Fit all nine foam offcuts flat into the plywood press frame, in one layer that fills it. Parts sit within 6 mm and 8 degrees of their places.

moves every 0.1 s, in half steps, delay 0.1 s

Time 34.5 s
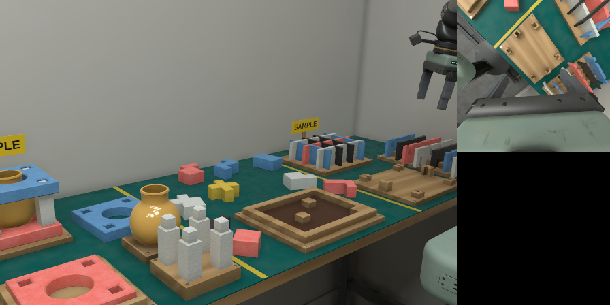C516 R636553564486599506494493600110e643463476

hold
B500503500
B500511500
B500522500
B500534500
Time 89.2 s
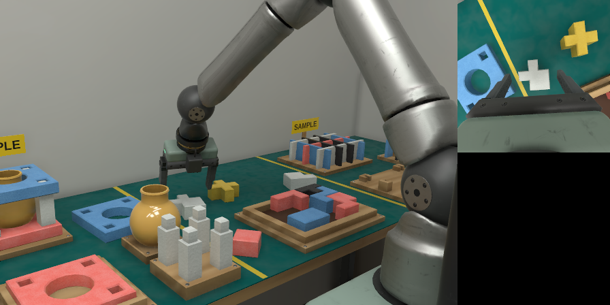C516 R477597511487591538595500532098e547484460

hold
R500508500
R500518500
R500528500
R500534500
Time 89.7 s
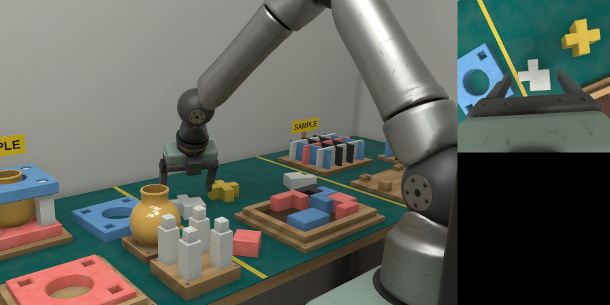C516 R477600511487591538595500532098e545486461

R500530500499500502500
R500524500
R502514501
R500506500
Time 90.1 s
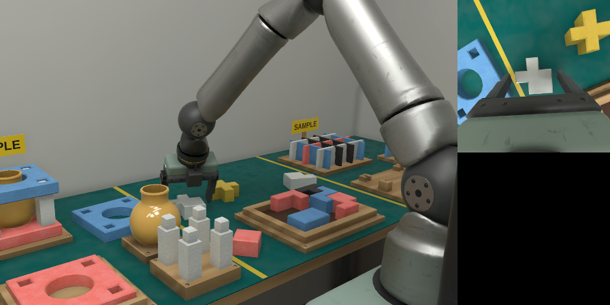C516 R477606511487592538595501532098e543488463

hold
hold
R500500500500500500465
hold
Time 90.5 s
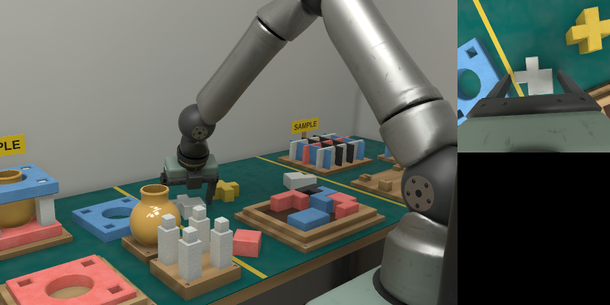C516 R477607511487591538595501532093e542488462

hold
hold
hold
hold
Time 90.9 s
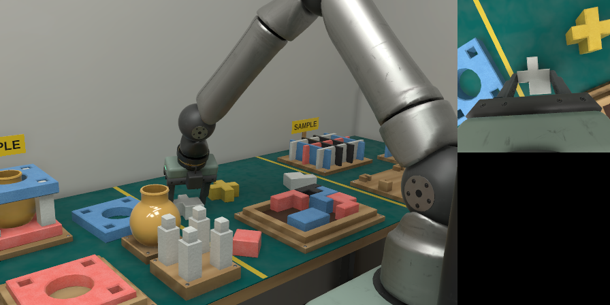C516 R477607511487591538595501532066e542488462

hold
R508494501500504500500
R522484498500510500500
R552460494500522500497
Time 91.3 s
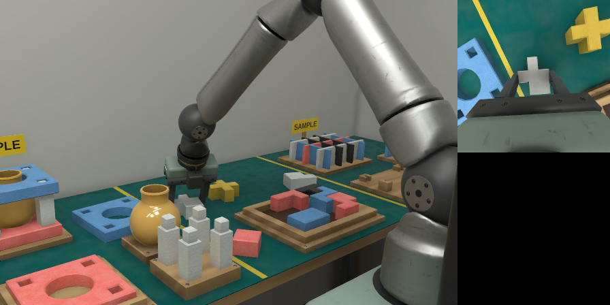C516 R479606511487591538595501530064e544486461

R582442491501534498496
R603434487501544498508
R616440486500550500490
R621460485500552500500
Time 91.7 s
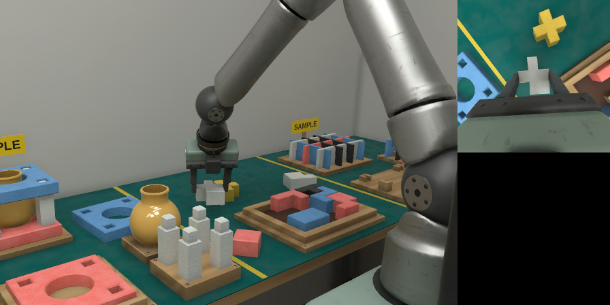C516 R497593509498591541600501503062e554475449

R584484490499538497500
R532498496499516497505
hold
hold
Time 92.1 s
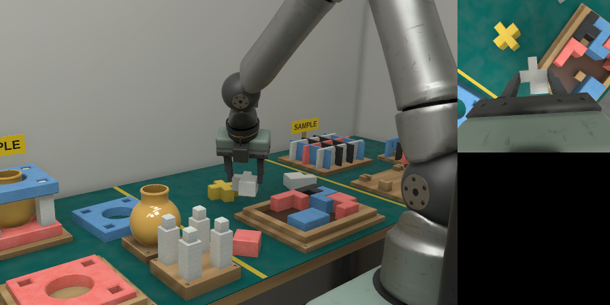C516 R512590507508591540598500481063e558472444

R500500500500500500500
hold
hold
hold
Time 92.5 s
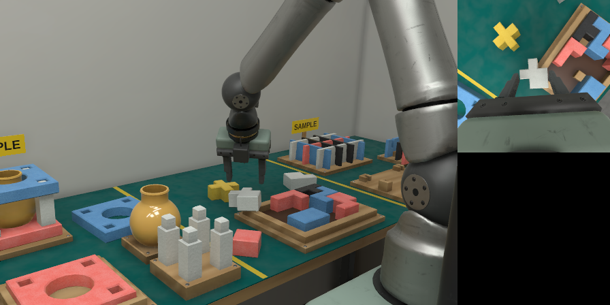C516 R512590507508591540598500481063e558472444

hold
hold
hold
hold
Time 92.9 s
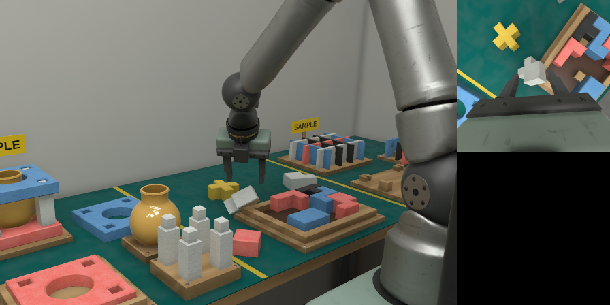C516 R512590507508591540598500481063e558472444

hold
R495498507497496492534
R489498515495490481500
R481504531491480459500
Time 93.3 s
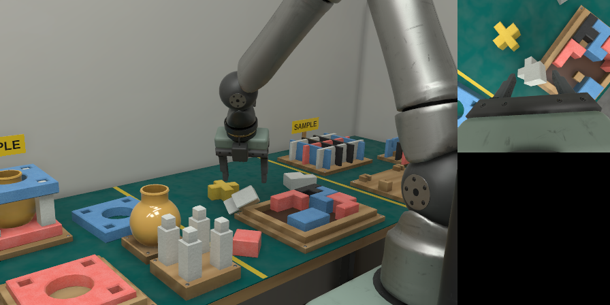C516 R511589509513591539599493484097e556473447

R472512542488472441500
R472522542491474444500
R481526531495482459500
R491518516500490480500
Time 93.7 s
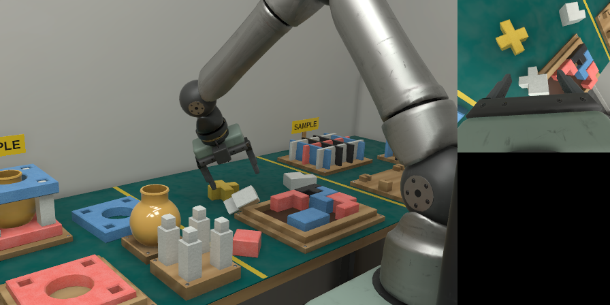C516 R505593517540584537590456503097e542486460

R498512506500496494500
R502504501
hold
hold
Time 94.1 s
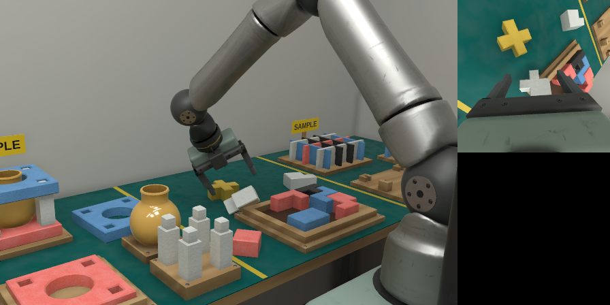C516 R505595517542583538588453505097e541488461

hold
R502502496
R503506493
R506512490
R512520488
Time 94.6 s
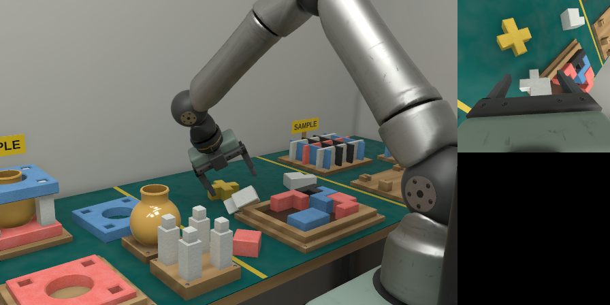C516 R506596516542583538588453505097e541488461

R512524486
R513522484
R510518487
R506514490
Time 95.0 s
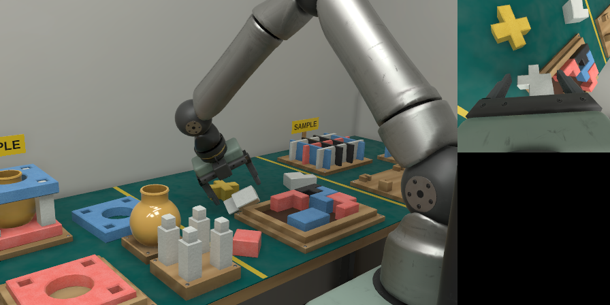C516 R508601513542583538588453505097e540488461

R504508495
R503502499
hold
R500500500500500500462
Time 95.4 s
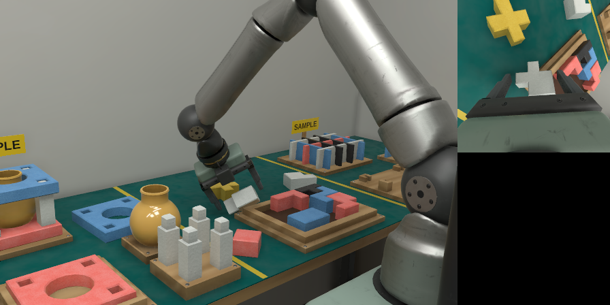C516 R509602512542583538588453505097e540488461

hold
hold
hold
hold
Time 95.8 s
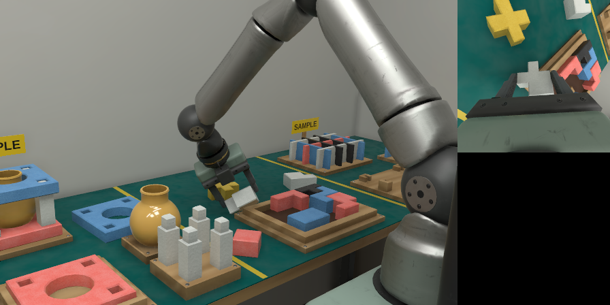C516 R509602512541583538588454505067e540488461

hold
hold
hold
hold
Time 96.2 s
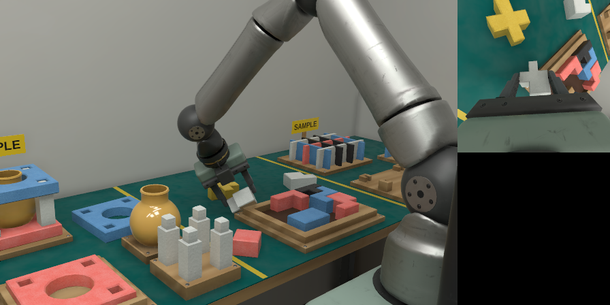C516 R509602512542583538588453505061e540488461

R500494500
R503484499
R508462497503504503500
R519442495506512507500
R546438489516526513497
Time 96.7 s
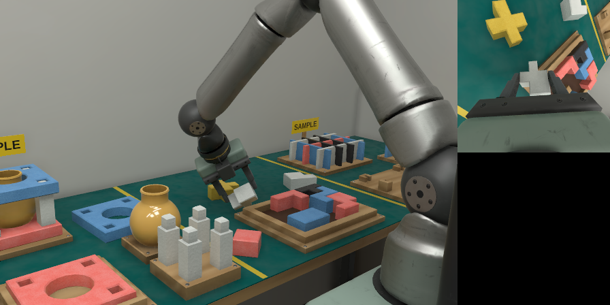C516 R510596512541583538589455502060e544483457

R572446482525540517500
R594464478535548519500
R603482476540552519496
R608494474544552514509
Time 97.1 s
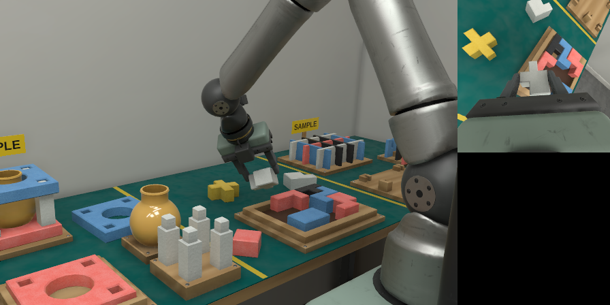C516 R527586508542580543589471466059e553473444

R610500474544550508500
R605508477542546502500
R595516479539540499500
R570526484529530497500
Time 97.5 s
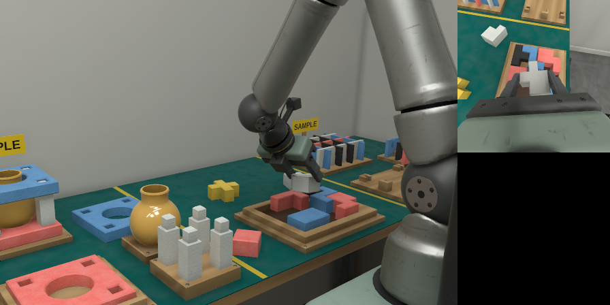C516 R551587502555567550571493430060e553472441

R541528489517518496500
R519520495507508499500
R504510500
R500504500
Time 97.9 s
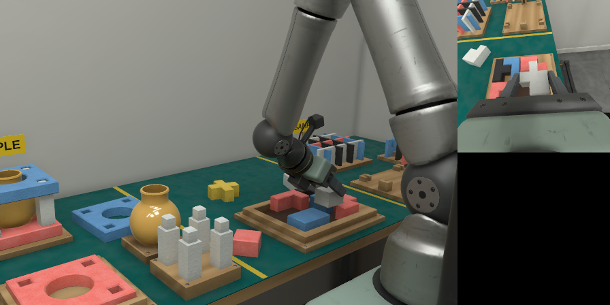C516 R559592500562560550563501422060e550474445

hold
hold
R496502498501500498500
hold
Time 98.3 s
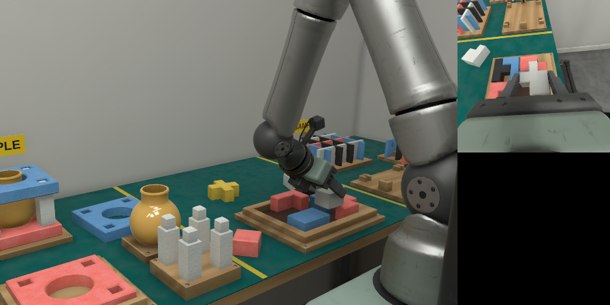C516 R559592500562560550563500422060e549475445

R496508500499500497500e496508514
R498514499
R500520500
R500524500
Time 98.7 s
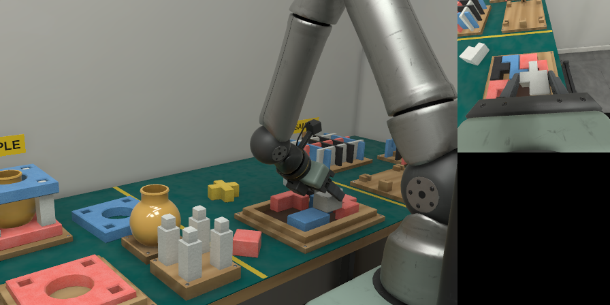C516 R558595500563559550563499422060e548477448

R500528500
R500526500
R500522500
R500518500
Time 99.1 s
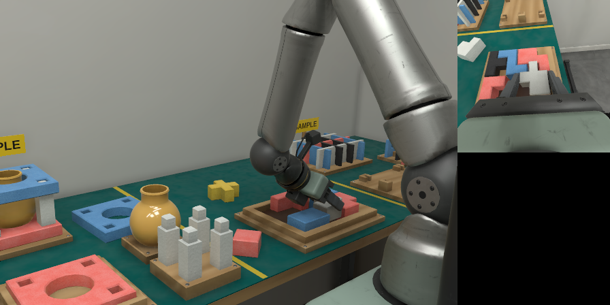C516 R558601500563559550563499422060e544480452

R500512500
hold
R500502500
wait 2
R500500500500500500527
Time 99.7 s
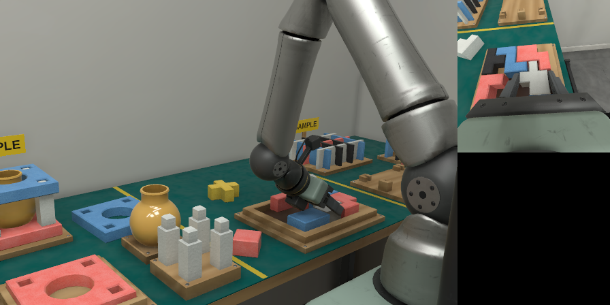C516 R558602500563559550563499422060e543481454

hold
hold
hold
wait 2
R500492500
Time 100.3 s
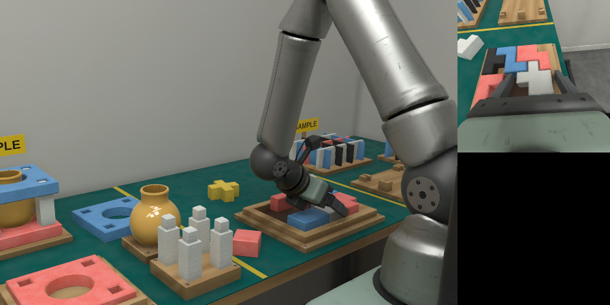C516 R558602500563559550563499422087e543481454

R500482500
R497464501
R491450505500494500500
R470460520500480500500
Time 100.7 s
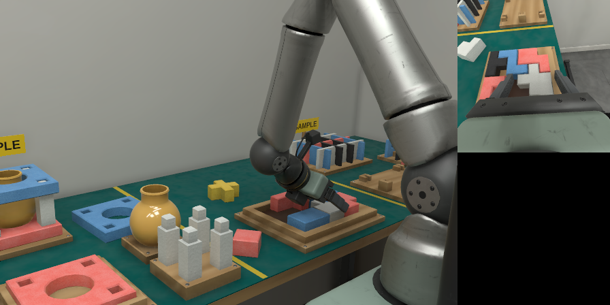C516 R558597500563559551563499423087e547477448

R445478538499464502460
R419492555499446502460
R405496562500434500460
R394500566500430500500
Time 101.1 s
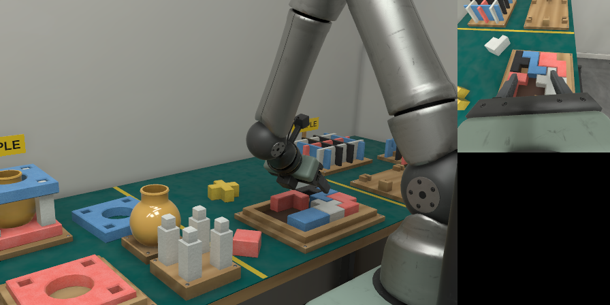C516 R544592510543560567584500447047e548475445

R392502566499428502500
R391502563499428502500
R390502560497428501500
R396504558497432501500
